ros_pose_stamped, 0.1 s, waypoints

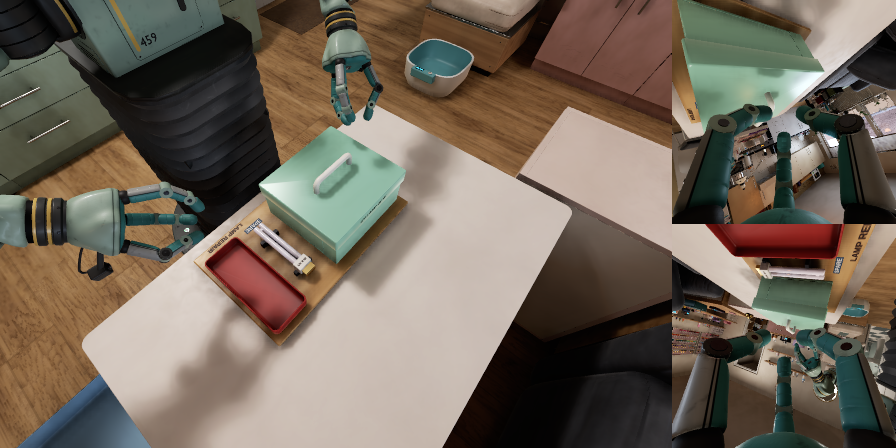R 462 -234 195, 37 76 -53, -83 53 18, 34, tips 0 -26 147, 21 13 146, -22 13 147. L 498 129 189, 61 -45 -65, 61 80 1, 32, tips 0 24 147, 21 -12 147, -21 -12 147. Base. Camera 805 -278 610, -34 39 -86, 76 65 -1
right_pose: {position: {x: 0.4620, y: -0.2335, z: 0.1947}, orientation: {x: -0.381, y: 0.787, z: 0.299, w: 0.383}}
right_gripper: {position: 0.0343}
right_thumb: {thumb_x: 0.0000, thumb_y: -0.0256, thumb_z: 0.1467}
right_index: {index_x: 0.0214, index_y: 0.0126, index_z: 0.1462}
right_middle: {middle_x: -0.0217, middle_y: 0.0126, middle_z: 0.1470}
left_pose: {position: {x: 0.4976, y: 0.1287, z: 0.1886}, orientation: {x: 0.293, y: 0.861, z: -0.128, w: 0.396}}
left_gripper: {position: 0.0321}
left_thumb: {thumb_x: 0.0000, thumb_y: 0.0243, thumb_z: 0.1467}
left_index: {index_x: 0.0208, index_y: -0.0119, index_z: 0.1469}
left_middle: {middle_x: -0.0206, middle_y: -0.0119, middle_z: 0.1470}
base: {forward: 0.0000, left: 0.0000, turn_left: 0.000}

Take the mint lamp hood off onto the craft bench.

right_pose: {position: {x: 0.4598, y: -0.2328, z: 0.1886}, orientation: {x: -0.579, y: 0.682, z: 0.165, w: 0.416}}
right_gripper: {position: 0.0350}
right_thumb: {thumb_x: 0.0000, thumb_y: -0.0259, thumb_z: 0.1468}
right_index: {index_x: 0.0224, index_y: 0.0131, index_z: 0.1472}
right_middle: {middle_x: -0.0224, middle_y: 0.0132, middle_z: 0.1472}
left_pose: {position: {x: 0.4948, y: 0.0819, z: 0.1832}, orientation: {x: 0.508, y: 0.779, z: 0.031, w: 0.366}}
left_gripper: {position: 0.0332}
left_thumb: {thumb_x: 0.0000, thumb_y: 0.0243, thumb_z: 0.1468}
left_index: {index_x: 0.0210, index_y: -0.0117, index_z: 0.1471}
left_middle: {middle_x: -0.0210, middle_y: -0.0120, middle_z: 0.1471}
base: {forward: 0.0001, left: -0.0001, turn_left: 0.000}
